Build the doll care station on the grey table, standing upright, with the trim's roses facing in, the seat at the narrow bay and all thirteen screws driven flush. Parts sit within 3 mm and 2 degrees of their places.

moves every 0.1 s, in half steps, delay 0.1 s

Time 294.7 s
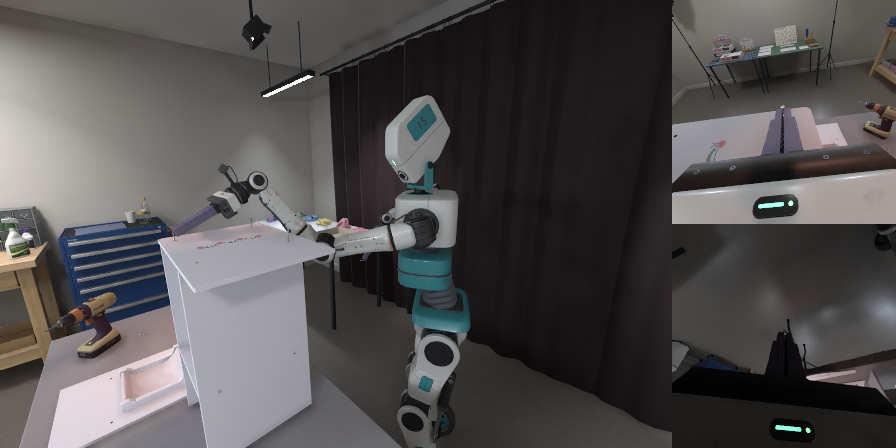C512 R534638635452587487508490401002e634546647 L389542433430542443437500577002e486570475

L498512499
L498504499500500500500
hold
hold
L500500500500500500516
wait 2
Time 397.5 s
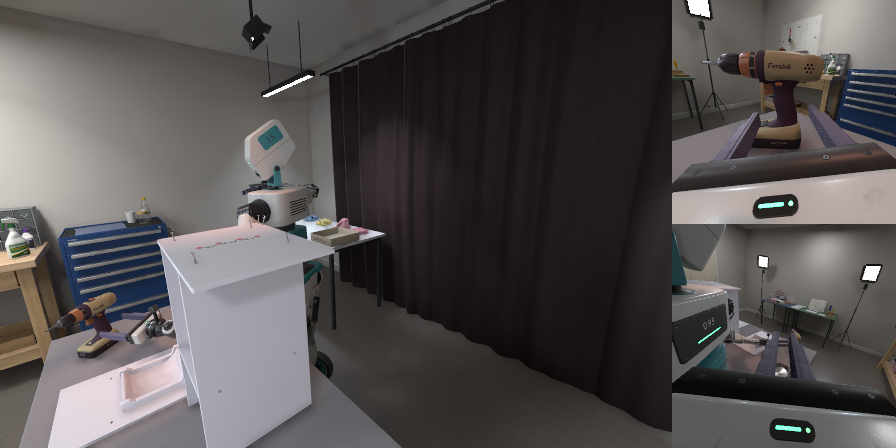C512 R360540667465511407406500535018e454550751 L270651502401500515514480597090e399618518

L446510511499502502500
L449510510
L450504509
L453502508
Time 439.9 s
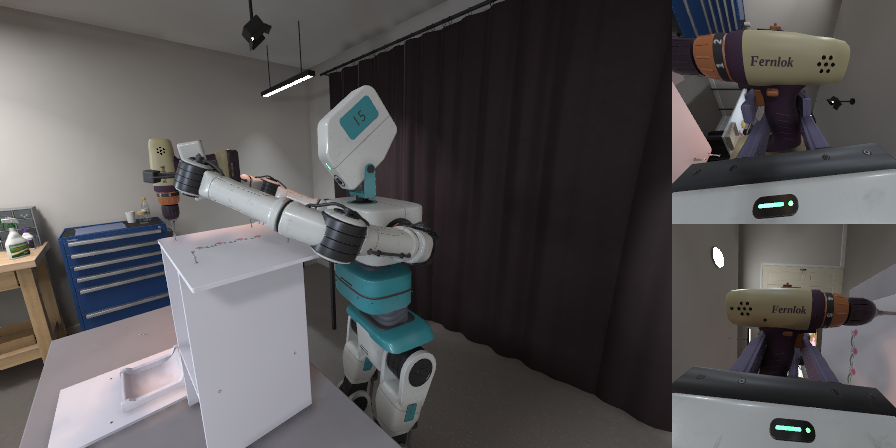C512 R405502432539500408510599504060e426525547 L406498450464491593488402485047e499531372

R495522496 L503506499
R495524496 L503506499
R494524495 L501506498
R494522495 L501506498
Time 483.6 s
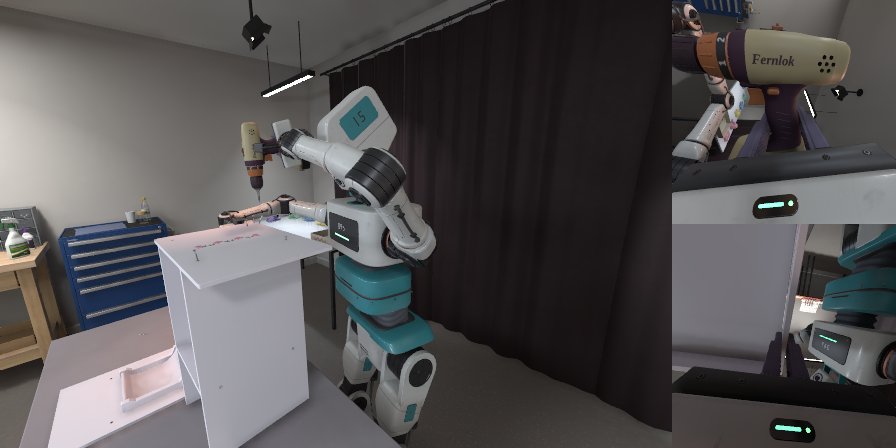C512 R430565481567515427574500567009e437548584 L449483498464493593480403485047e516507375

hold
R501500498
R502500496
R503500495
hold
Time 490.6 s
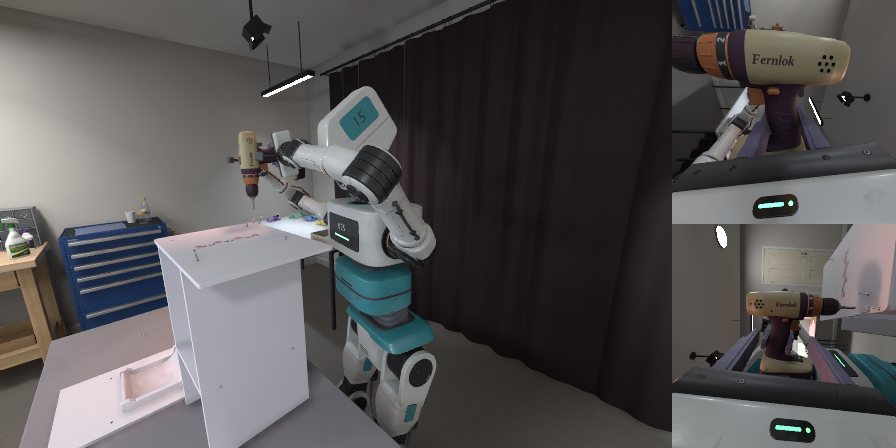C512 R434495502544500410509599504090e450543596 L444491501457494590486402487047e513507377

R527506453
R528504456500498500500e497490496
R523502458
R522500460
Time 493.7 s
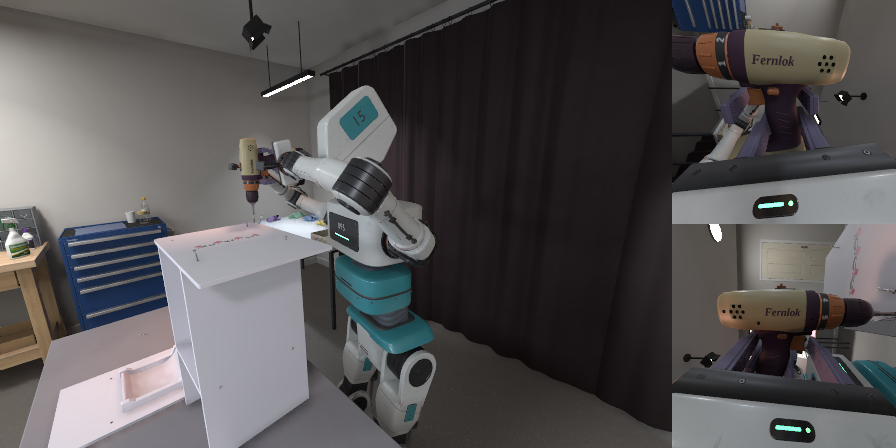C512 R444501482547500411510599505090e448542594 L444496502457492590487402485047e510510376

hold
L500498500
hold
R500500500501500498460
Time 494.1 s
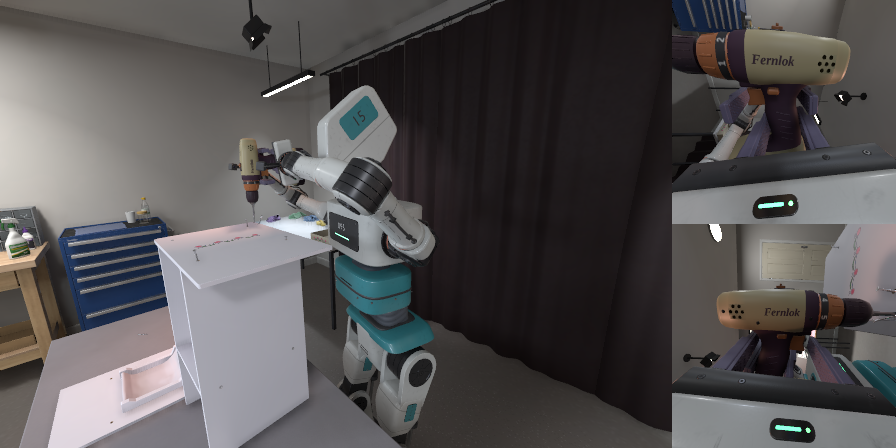C512 R444501482547500411510599505090e448542594 L444496502457492590487402485047e510510376

R500500500501500498460
R500500500500500500460
hold
R498510499503500499490
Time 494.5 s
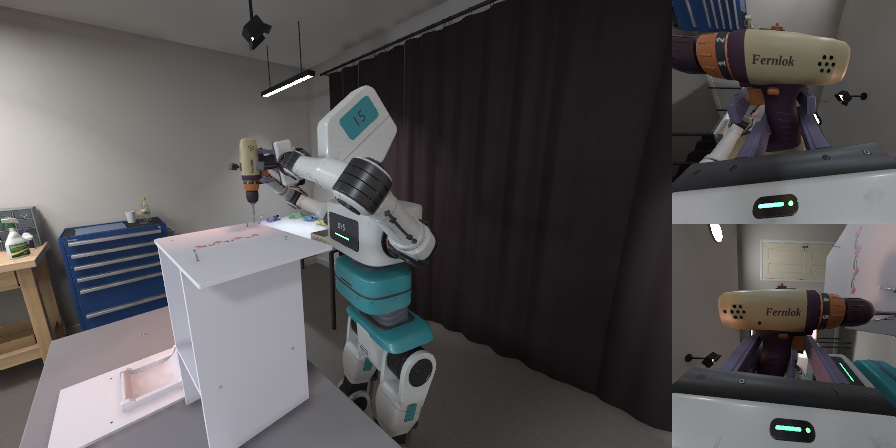C512 R445499482546499411510599504063e448542594 L444496502457493590488402486047e510510376

R498514499504498497490
R497512496504500497490
R499510497504500497490 L504496500
R499510497501500498490 L504498500
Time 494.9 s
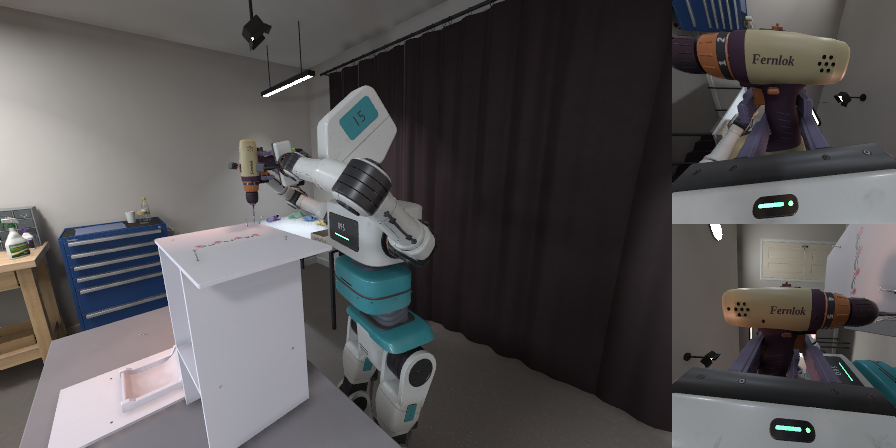C512 R444500482547500412510599505064e448542594 L443496502456492590486402485047e510510376

R499514497501500498490
R497514496501500498490 L502496501
R499514497503500499490 L504496500
R499512497503500499530 L504494500
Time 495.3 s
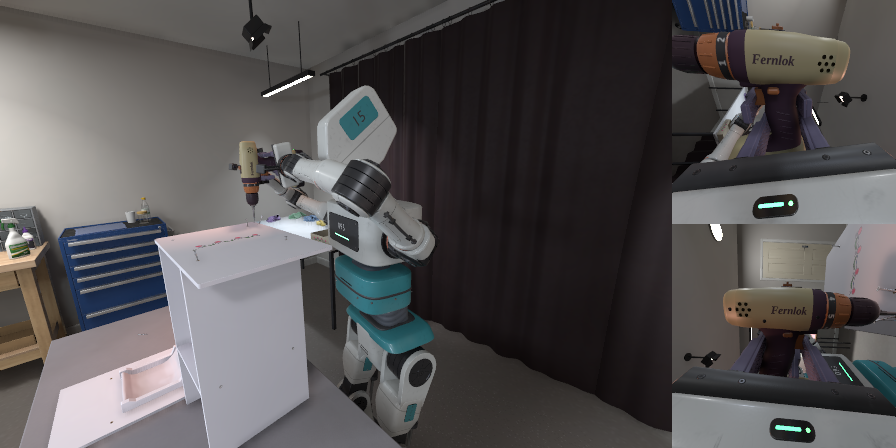C512 R444501483547499412510599505060e448542594 L443497502456493590486402485047e509511376

hold
hold
hold
hold
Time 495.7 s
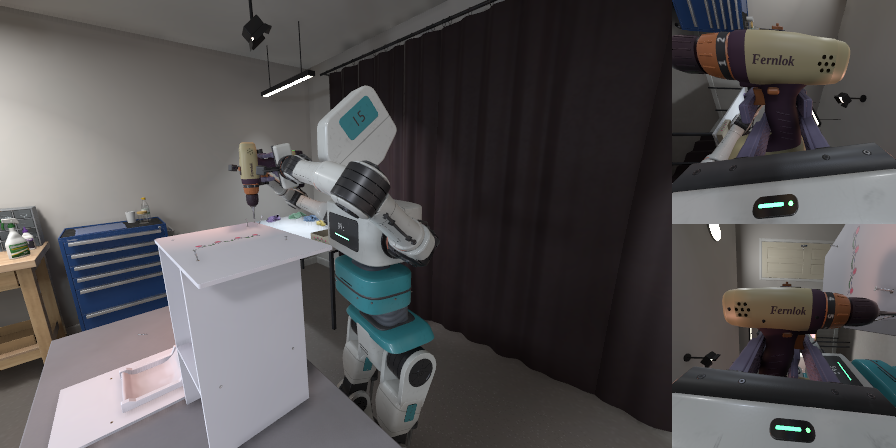C512 R444502482547500412510599506073e448543594 L443498501456492589486402484047e509511376

hold
hold
hold
hold
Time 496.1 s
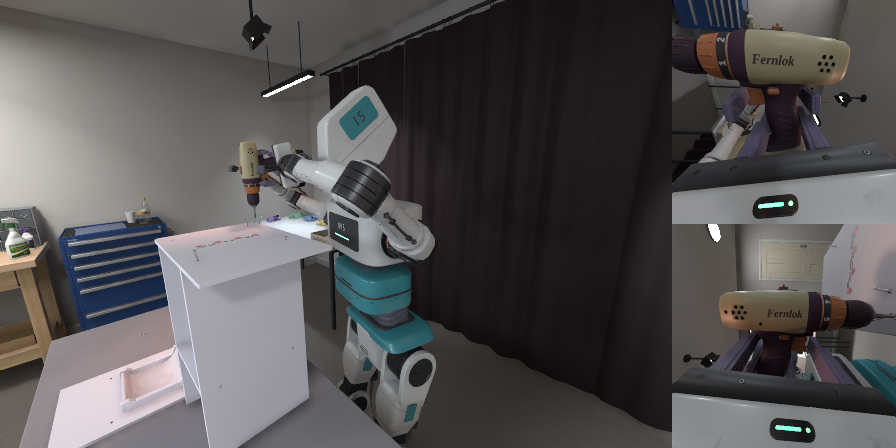C512 R444502482547500412511599506090e448543594 L444497502457493590485402485047e509511376

hold
R504484500502498501500 L502478501
R504472500502494501500 L500466500
R501478503497494501500 L497474501496500500500
R496494505495494502500 L494492504492500498500
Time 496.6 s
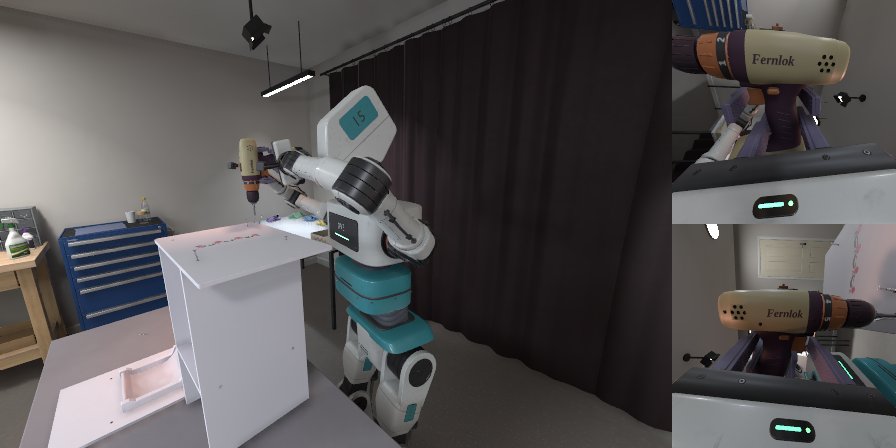C512 R444499482549501413510599507090e447541593 L444494502457493590485402485047e510509377

R497500505496494503500 L495498506
R502502501499494502500
L501496498
hold
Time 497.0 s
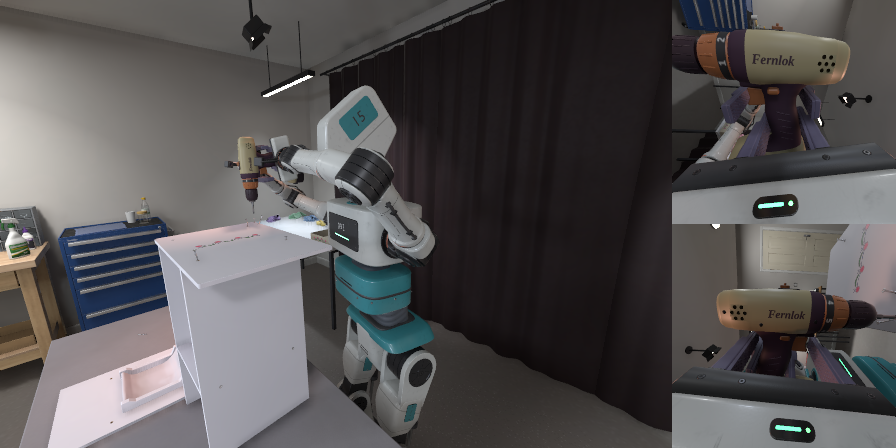C512 R444499483553500415509600505090e445540591 L442494503457496590484402488047e511506379

hold
hold
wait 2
R504506502 L503500499
R504512502 L503508499
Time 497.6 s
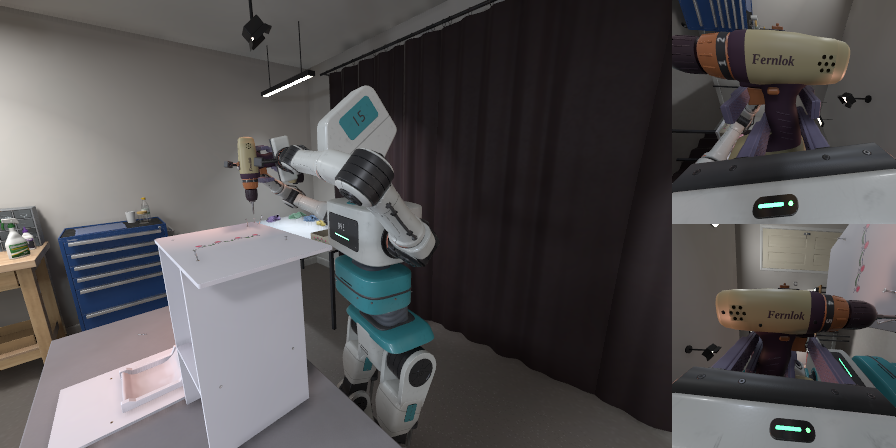C512 R444499483553500415509600505090e445541591 L443495502457496590484402488047e511507378

R502514501 L502510501
R500512500 L502506501
R503510499 L503504499
R503508499 L503504499
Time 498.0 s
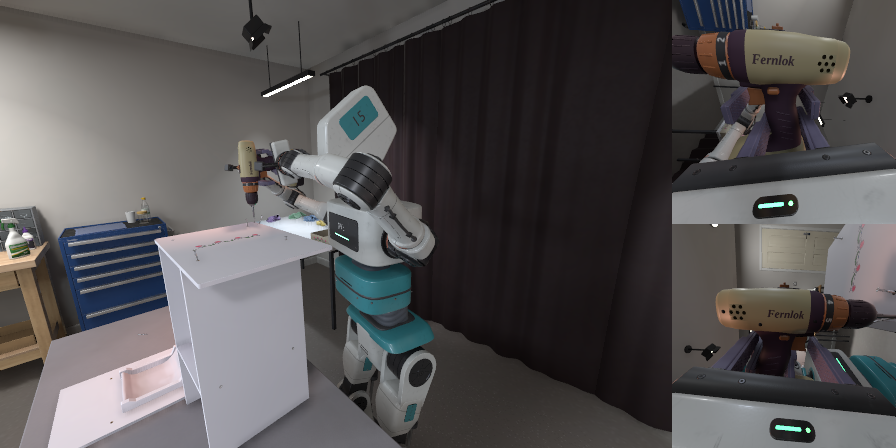C512 R444502483553499415509600505090e446542592 L443498503457496590484402488047e510508377

R503506499503500499500 L503500499
hold
L500498500499500497500
hold
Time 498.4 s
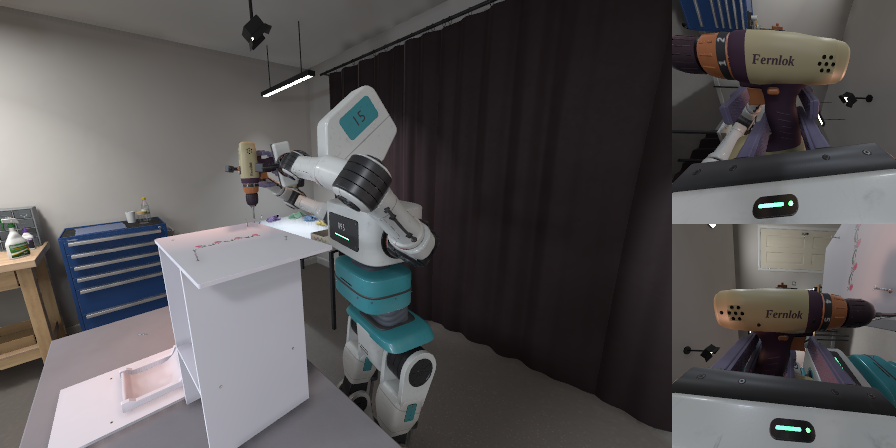C512 R444503483553500415509599506090e446542592 L443498503457496590484402488047e510509377

R500500500501500498500
L503500499501500498500
hold
hold
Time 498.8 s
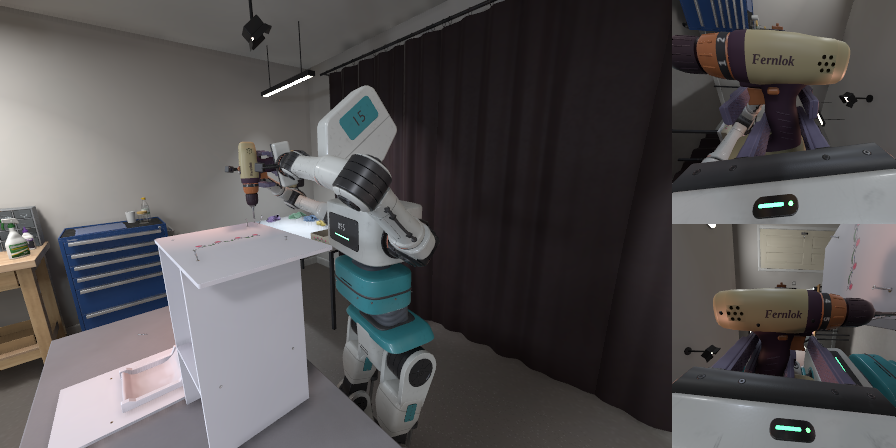C512 R444503483553500415510599506090e446542592 L443498503457496590484402488047e510509377

hold
L500498500
R502498501 L499496502
hold
R501500503 L502498501
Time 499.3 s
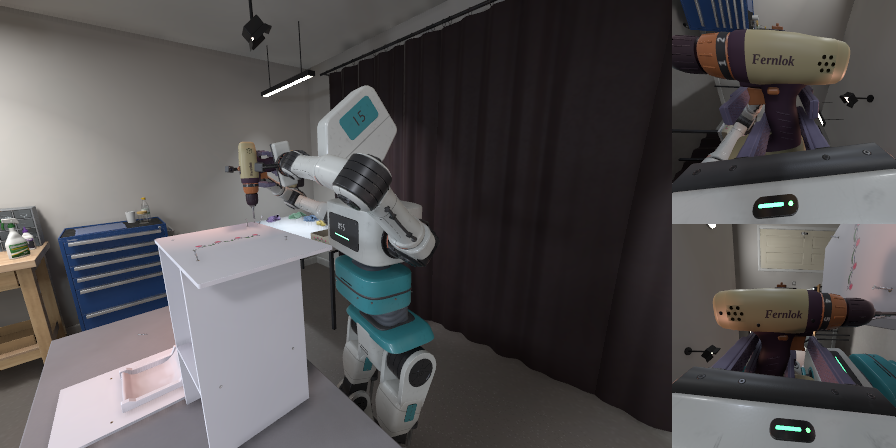C512 R444503483553500415510599506090e446542593 L443498503457497590484402489047e510508378

R502502501 L502500501
R500504500 L502500501
R500502500
hold
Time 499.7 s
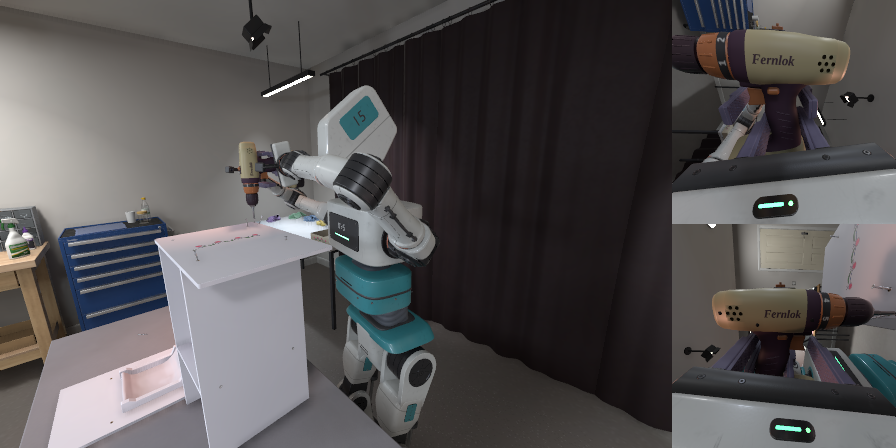C512 R444504483553500415510599506090e446542593 L443498503457497590485402489047e510508378

hold
R500496500 L500496500
R500492500499500502500 L500492500501500498500
R500492500 L500490500
R503494499499500502500 L501488498
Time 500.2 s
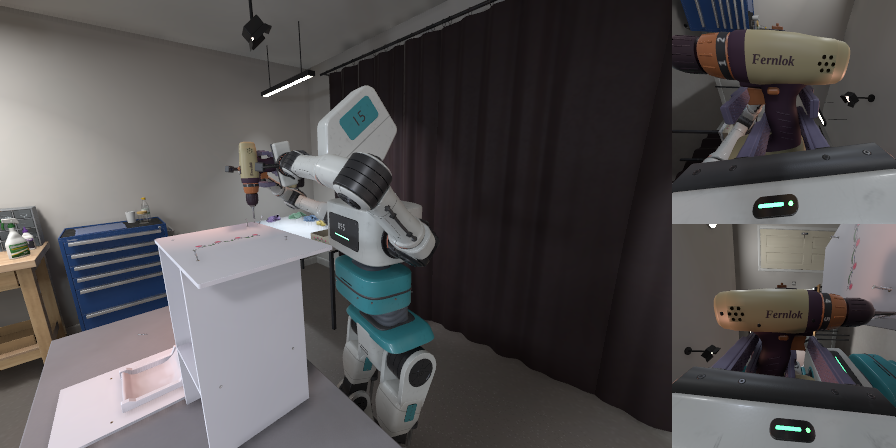C512 R444503483553500415510599506090e446542593 L443498503457497590484402489047e510508378

R503496499 L503488499
hold
R502500501 L503492499
R503504499 L503496499
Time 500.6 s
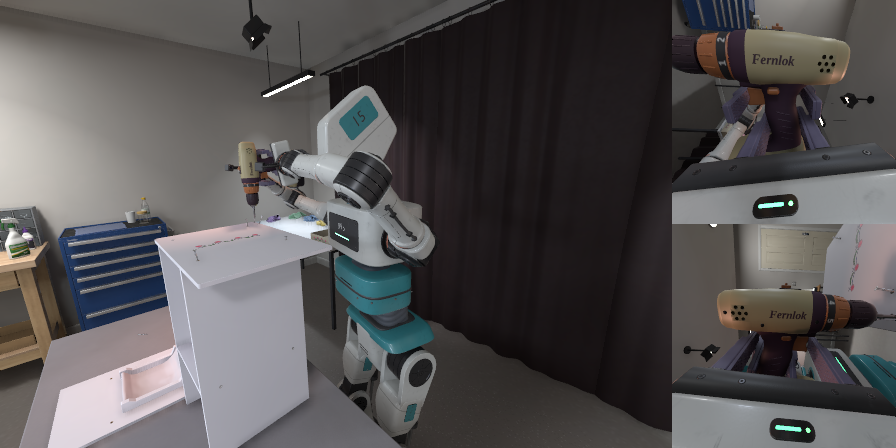C512 R444502483553500415509599506090e446542592 L443498503457497590483402489047e510508378

R503506499 L501498498
L500498500
R500504500 L500500500
R500504500501500498500
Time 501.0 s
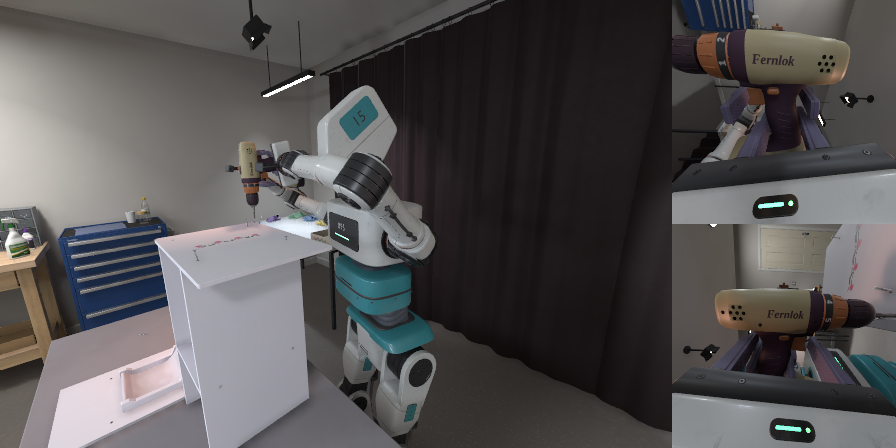C512 R444503483553500415509599506090e446542593 L443498503457497590484402489047e510508378

R500504500 L500502500503500499500
hold
hold
R500500500
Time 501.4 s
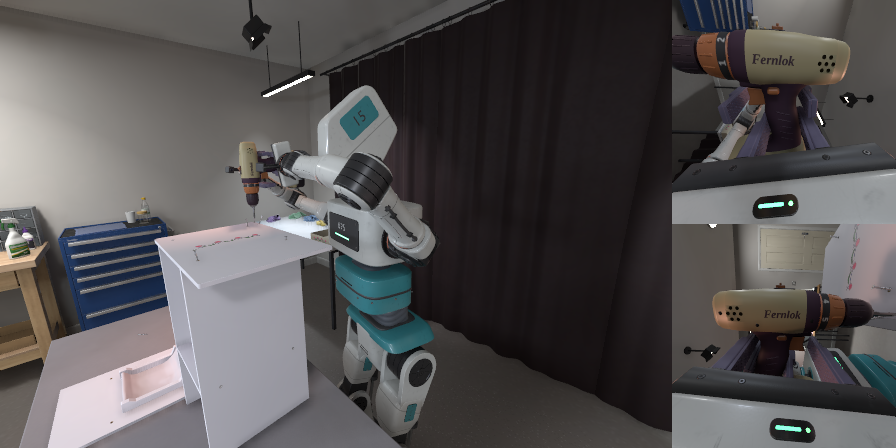C512 R444504483553500415510599506090e446543593 L443498503456496590485402489047e510508378

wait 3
L498502499502500496500
R498500499
hold
R498502499
hold
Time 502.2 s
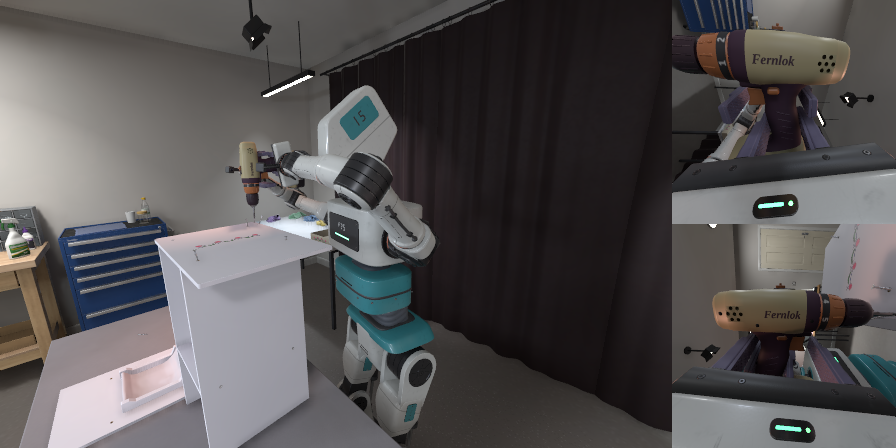C512 R444504483553500415510599506090e446543593 L443498503456496590485402489047e510508378

hold
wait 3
R498500499500500500460
R498500499500500500460
R498500499501500498460
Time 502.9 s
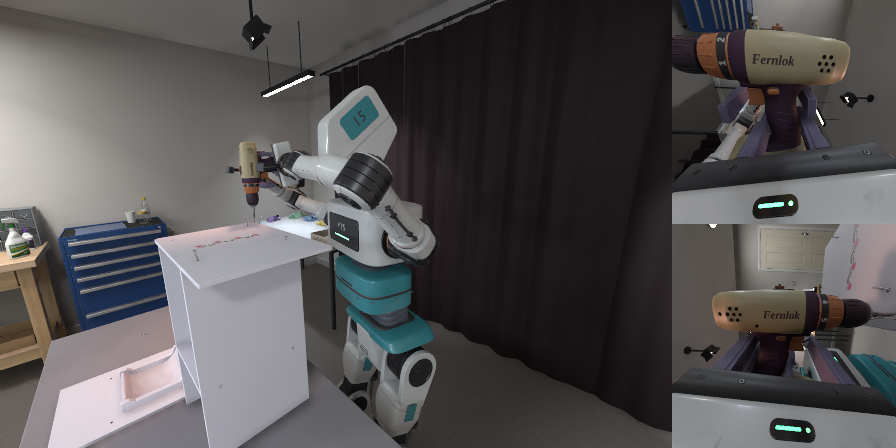C512 R444504483553500415510599506090e446543593 L443498503456496590485402489047e510508378

hold
R500500500500500500500
R497514496503500499490
R494518495504498497490
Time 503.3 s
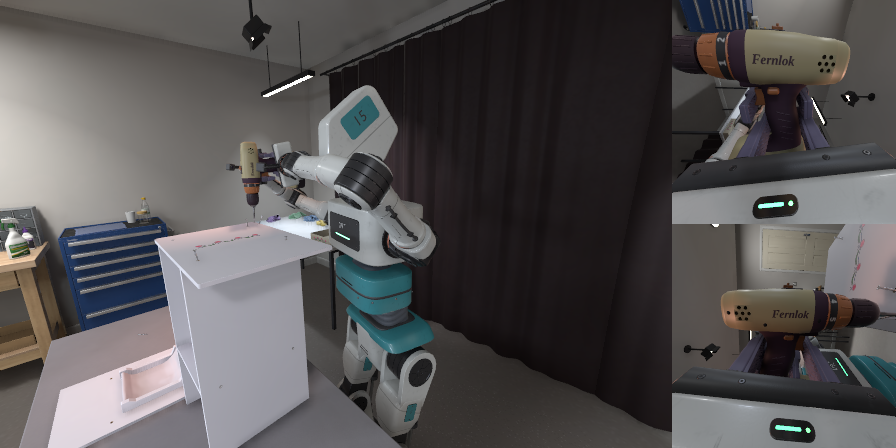C512 R444502484552500415508600505066e446542593 L443498503457497590485402489047e510508378

R495516497503498495490
R496518498504500495490 L498502499
R496522498504500495490 L498506499505500494500
R495526497504500495490 L498508499
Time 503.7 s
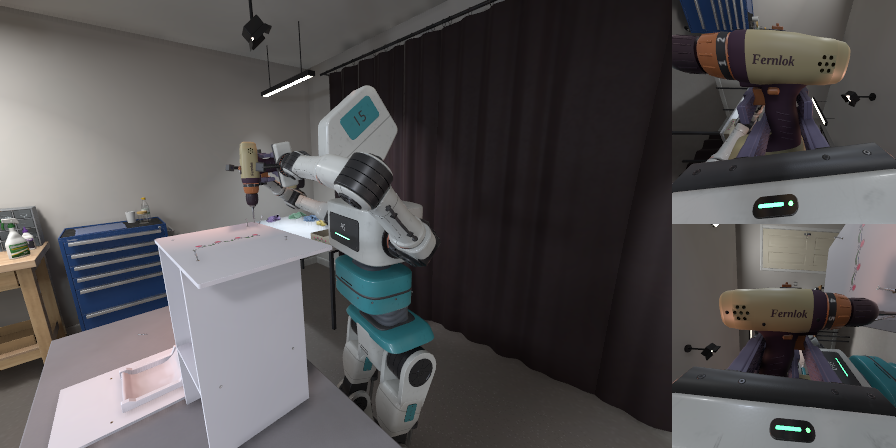C512 R445503484553500415508600505061e446542593 L443500503457497590485402490047e510508378

R493522496504500493490 L498504499
R497508501502500496490 L504490502504502497500
R502510501503500499490 L508492502
R500514500 L506496501
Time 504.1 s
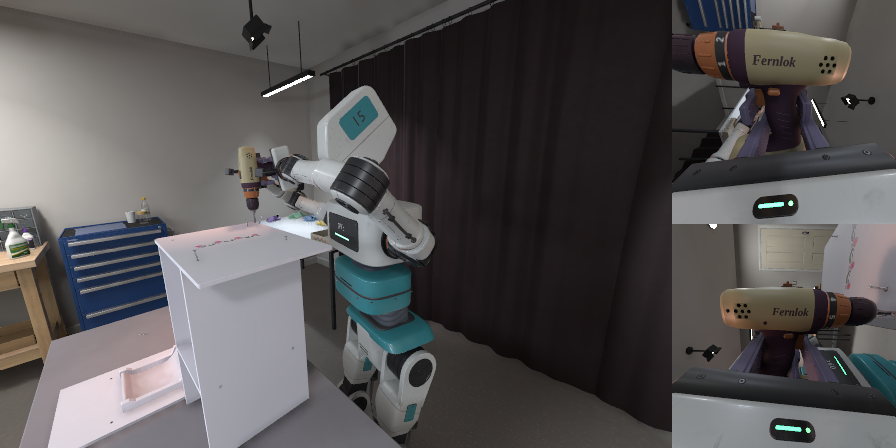C512 R444505484553499415511599506060e447543593 L442502503456497590483402488047e509510377

R496516498 L503500499
R496520498 L502502501
R498500499500500500500 L498496499500500500500
R496498498503500499500 L500492500502500496500
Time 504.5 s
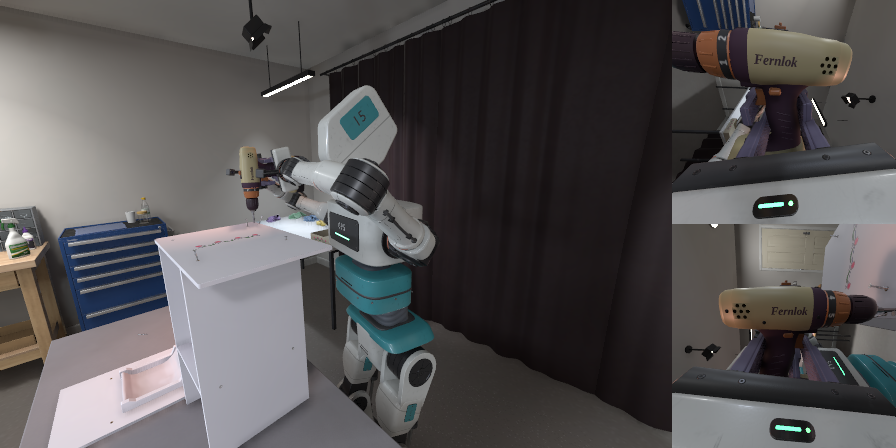C512 R444505484553499415510599505060e447544594 L442503503456497590484402489047e509510377

hold
hold
R502500501
hold
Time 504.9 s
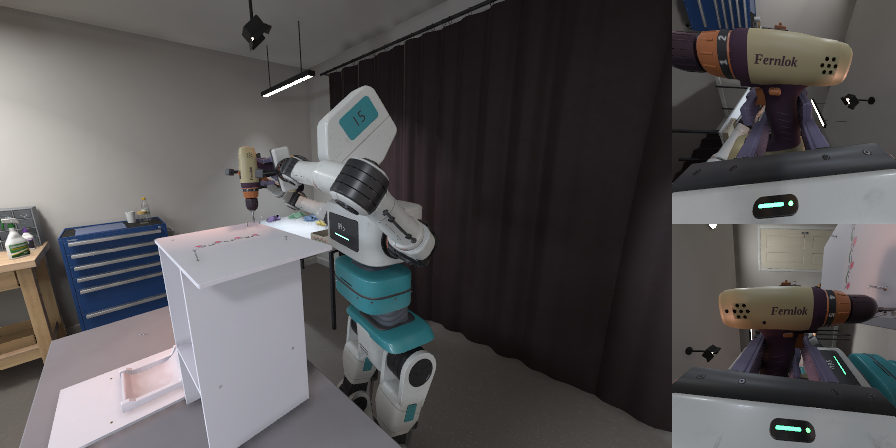C512 R444505483553499415511599506060e447544593 L442502503456497590483402488047e509510377

R498500499500500500530
R498500499503500499500 L506494501504500497500
hold
hold
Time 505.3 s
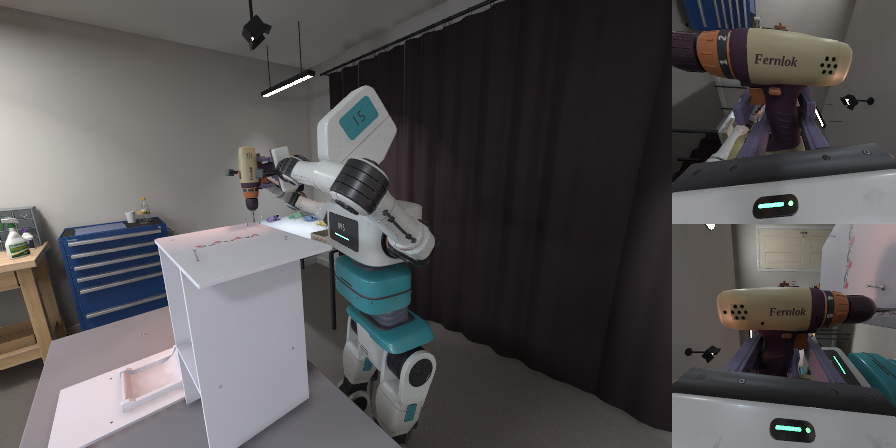C512 R444505483553500415512599507083e447543593 L442502503456496590483402488047e509510377

hold
hold
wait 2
R504500500
R506500501
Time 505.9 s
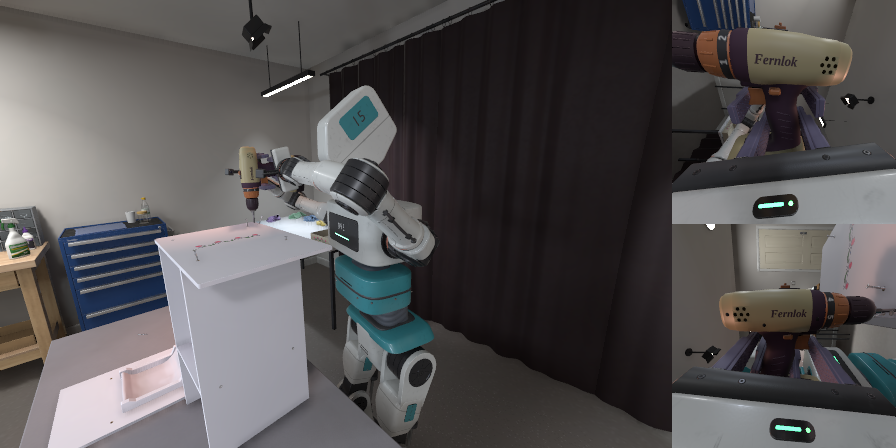C512 R444505483553500415511599507090e447543593 L442502503456497590483402488047e509510377

hold
hold
hold
hold
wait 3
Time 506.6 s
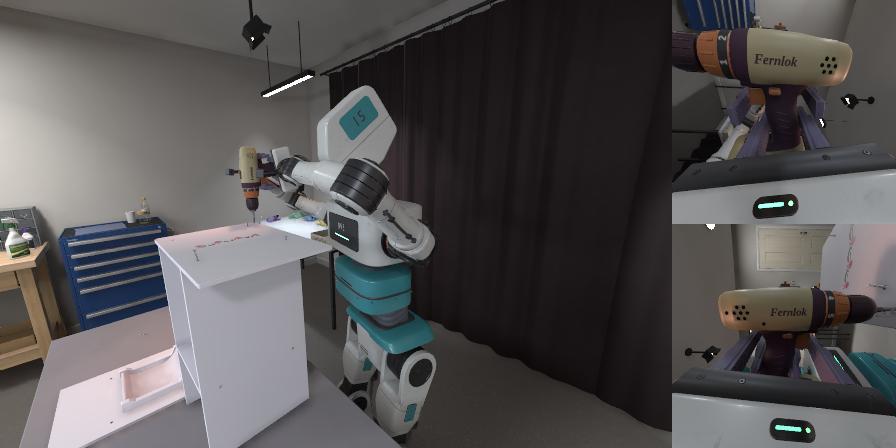C512 R444505483553500415511599507090e447543593 L442502503456497590483402488047e509510377

hold
hold
hold
R502478501497500501500 L502472501
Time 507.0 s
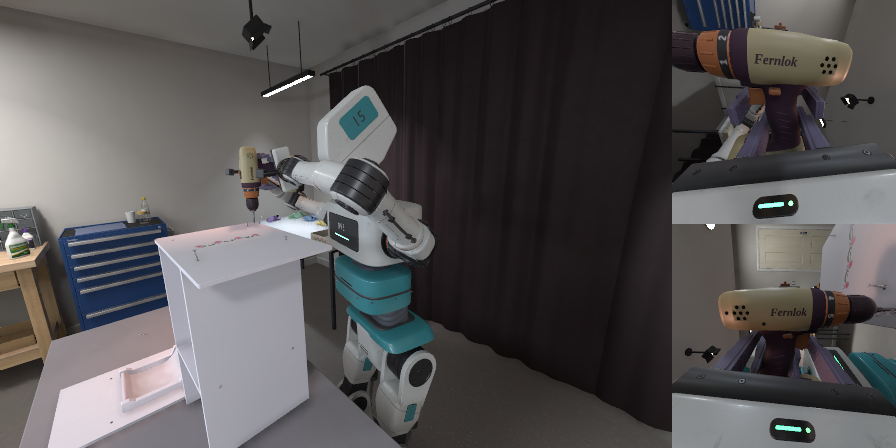C512 R444505483553500415511599507090e447543593 L442502503456497590483402488047e509510377

R500460500496500503500 L502452501
R503474499 L503456499504500500500
R504496497501500503500 L504482497504500502500
R501506498
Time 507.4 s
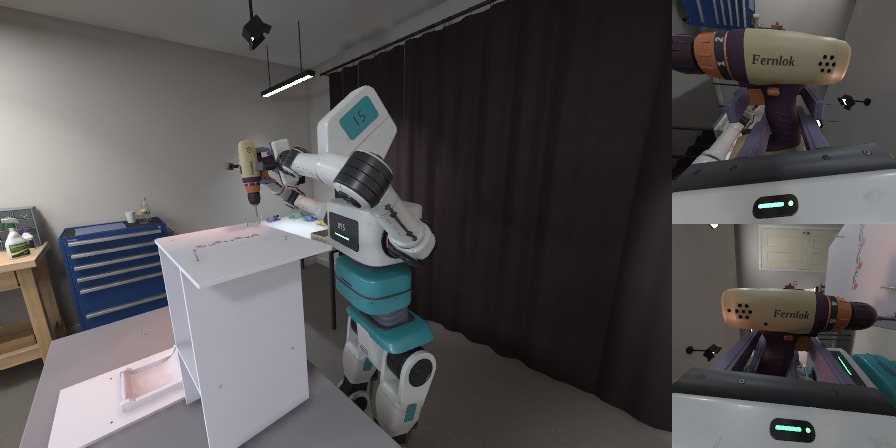C512 R444500483553500415510599506090e445542592 L443496503457496590480403486047e511507378

R501504498498500504500
hold
R502500501
hold
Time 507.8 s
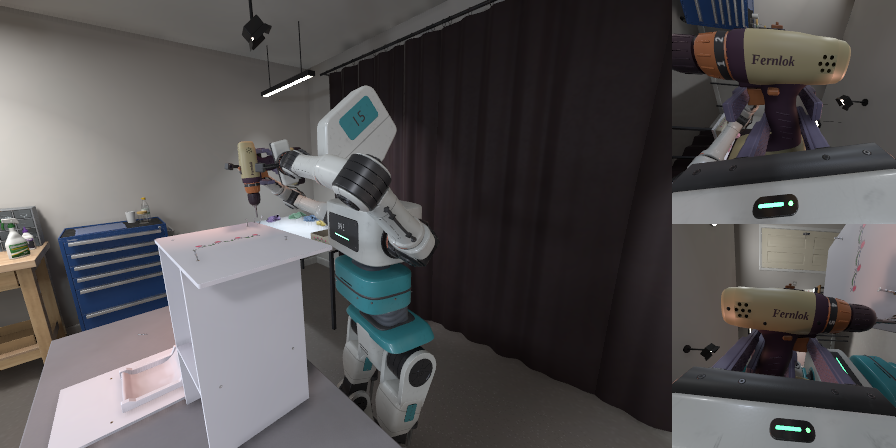C512 R444501483553500415508600505090e445542592 L443496503457495590480403485047e510509378

hold
hold
R503494499499500497500 L502490501
R502490501500500496500 L502484501499500502500
R502492501500500496500
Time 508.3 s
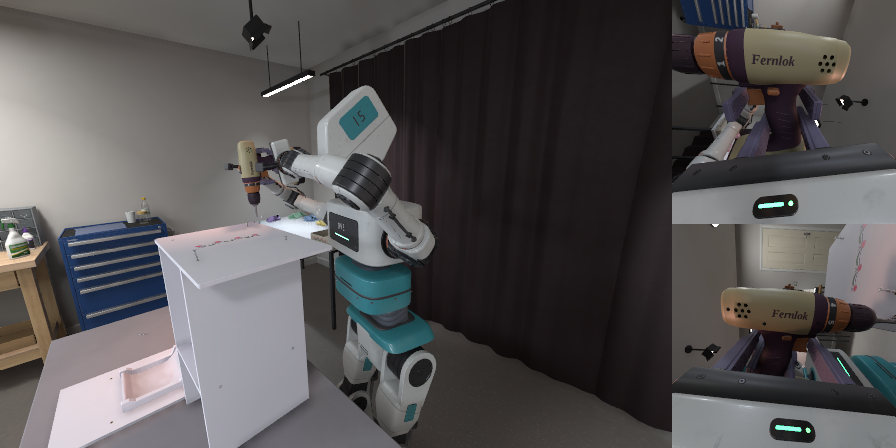C512 R444500483553499415509599505090e445542592 L443496503457495590480403485047e510508378

R502496501500500496500
R502500501500500496500
R502502501500500496500 L503494499500500504500
R502502501 L503494499
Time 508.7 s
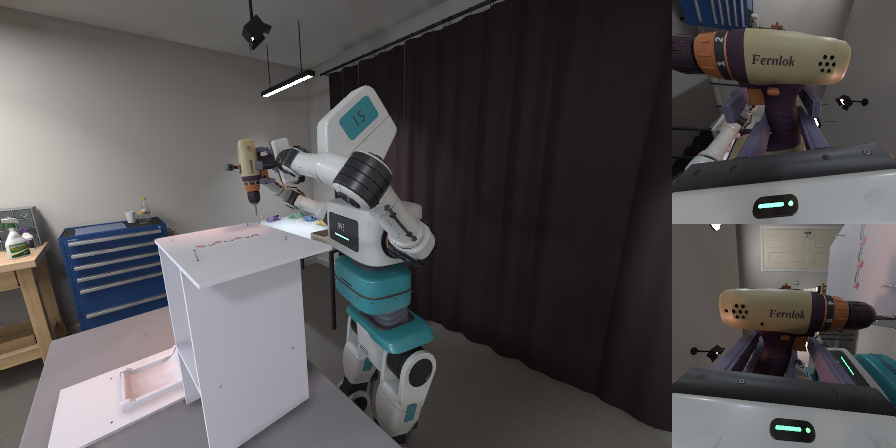C512 R444500484553497415513599505090e446542592 L443495503457494590482403485047e510508378

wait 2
R503500499499500502500
L500496500
hold
R502502501 L503496499500500504500
